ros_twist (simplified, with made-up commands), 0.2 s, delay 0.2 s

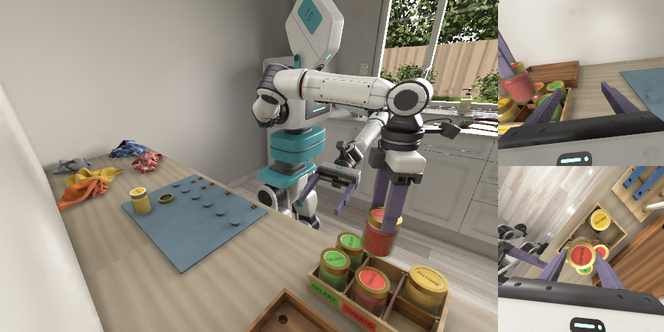R 562 -418 1086, -1 0 -100, 56 -83 0, 68. L 384 -379 1020, 8 -96 -27, -100 -9 2, 100. Base. Camera 669 -909 1419, -68 61 -42, 69 72 -7

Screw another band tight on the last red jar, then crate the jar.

right_twist: {linear: {x: 0.017, y: 0.003, z: 0.001}, angular: {x: -0.02, y: -0.03, z: 0.13}}
right_gripper: {position: 0.061}
left_twist: {linear: {x: 0.000, y: 0.000, z: 0.000}, angular: {x: 0.00, y: 0.00, z: 0.00}}
left_gripper: {position: 0.100}
cmd_vel: {linear: {x: 0.000, y: 0.000}, angular: {z: 0.00}}
